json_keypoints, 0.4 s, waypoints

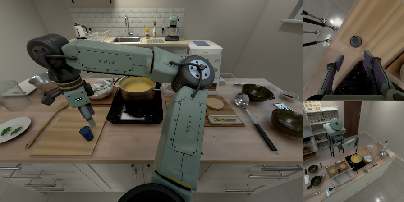R 529 240 130, 0 -1 -100, 81 59 0, 56. Base. Head 0 40. Camera 241 0 457, 77 0 -64, 0 -100 0
{"arm": {"points": [528.5, 240.5, 249.6, 498.1, 217.6, 129.6, 559.4, 262.0, 129.5]}, "base": [0.0, 0.0, 0.000], "head": [-0.001, 0.700]}

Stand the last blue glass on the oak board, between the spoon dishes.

{"arm": {"points": [521.2, 261.2, 242.5, 490.9, 239.2, 122.4, 552.2, 283.6, 122.6]}, "base": [-0.2, 0.0, 0.000]}
